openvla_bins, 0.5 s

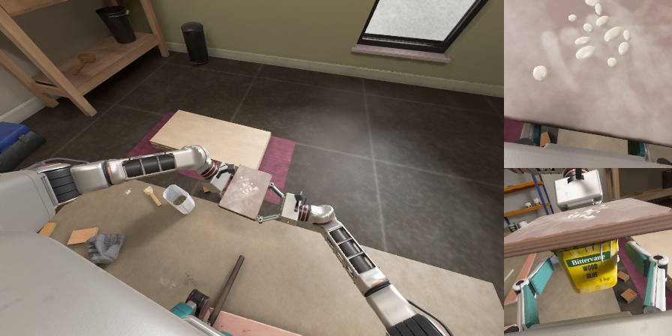R 5 121 664, -94 -21 27, 33 -78 53, 122. L -44 128 702, 56 62 54, -36 77 -52, 89. Head 23 56. Camera 1036, 0 -56 -83

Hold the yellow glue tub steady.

114 125 132 128 128 128 216 128 128 128 128 128 128 135 128 128
